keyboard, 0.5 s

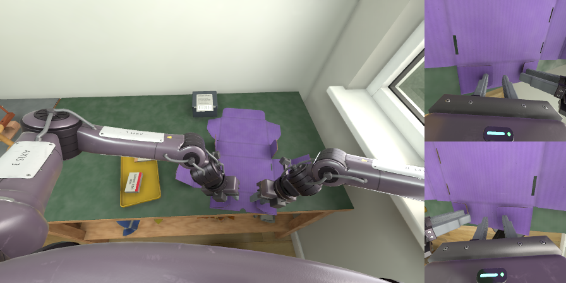R 159 642 208, -40 92 4, 91 40 -6, 32. L 64 642 219, 40 92 -4, 91 -40 -13, 32. Base. Head 6 54. Camera 672, 0 81 58, 100 0 0

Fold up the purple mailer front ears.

R> d20 r33 w2 k1 l5 z40 L> a18 r34 w6 j5 z40
